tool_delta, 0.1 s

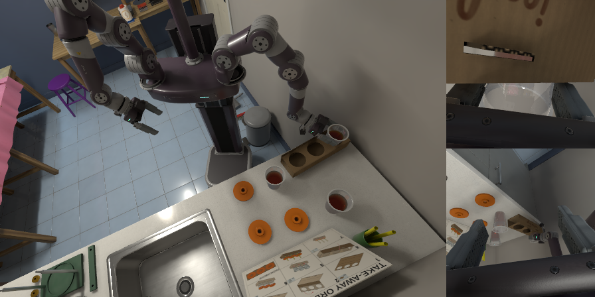R -408 651 541, 53 85 -1, 2 -1 100, 94. L 379 908 543, 80 32 -51, 54 1 84, 80. Base. Camera 998, -16 85 50, 98 18 0

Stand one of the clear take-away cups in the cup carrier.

R501501500500500500500 L505500500500500500497 B500500500
